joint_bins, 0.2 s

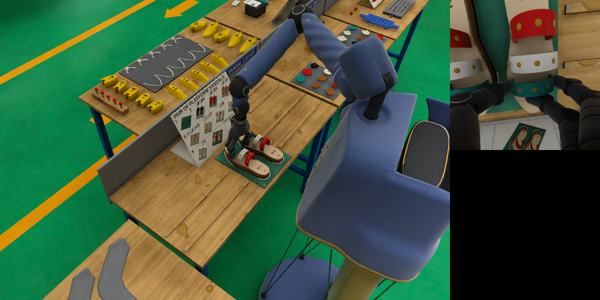R joints 95 48 -118 124 -66 -10 93, 578 -237 70, 0 4 -100, 33 94 4, 44, tips 0 -33 175, 15 55 179, -15 12 171. Torso joints 771. Base. Camera 52 930 1484, 30 -59 -74, -89 -46 0

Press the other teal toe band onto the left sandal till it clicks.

127 128 128 128 128 127 128 49 128 125 130 128 132 129 128 128 128 128 128 128 128
